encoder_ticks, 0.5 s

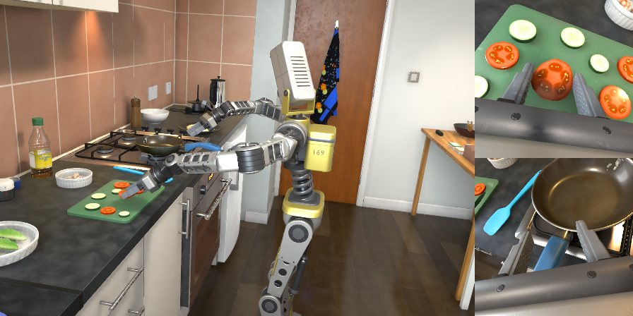R joints 95 49 -88 115 -123 49 48, 540 -87 151, 70 44 -56, 53 -85 0, 60. L joints 106 78 -120 96 -135 33 59, 569 479 52, 81 16 -57, 20 -98 0, 54. Torso joints 481. Base. Camera -114 1731 618, 22 -93 -29, -97 -24 6
3124,2604,1048,3355,652,2611,2590,60,3256,2934,682,3145,508,2420,2725,54,481,0,0,2048

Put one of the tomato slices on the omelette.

3124,2604,1048,3356,652,2611,2590,60,3277,2939,690,3151,553,2436,2675,54,481,0,0,2048
